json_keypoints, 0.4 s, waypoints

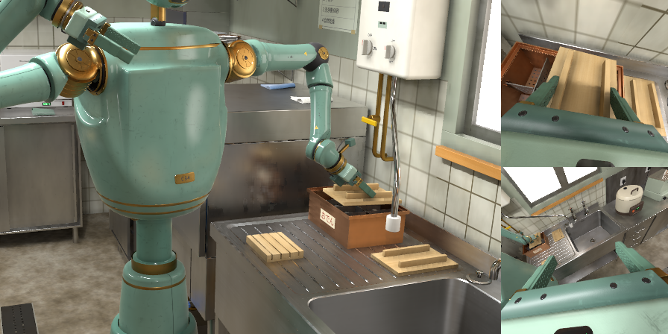R 313 -254 1518, 51 70 -51, 79 -61 -4, 110. L 188 648 1051, 24 73 -64, 94 -33 -2, 92. Base. Camera 1472 -931 1656, -73 63 -26, 64 76 4
{"right": {"points": [252.8, -338.0, 1578.7, 261.9, -214.8, 1520.7, 365.1, -293.6, 1515.1]}, "left": {"points": [158.7, 560.6, 1127.6, 240.6, 629.5, 1049.7, 135.2, 666.2, 1051.4]}, "base": [0.0, 0.0, 0.000]}

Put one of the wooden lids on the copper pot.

{"right": {"points": [252.5, -338.0, 1578.7, 261.6, -214.8, 1520.7, 364.8, -293.7, 1515.1]}, "left": {"points": [161.1, 559.8, 1127.7, 238.1, 630.4, 1049.9, 142.2, 663.8, 1051.5]}, "base": [0.0, -0.1, 0.000]}
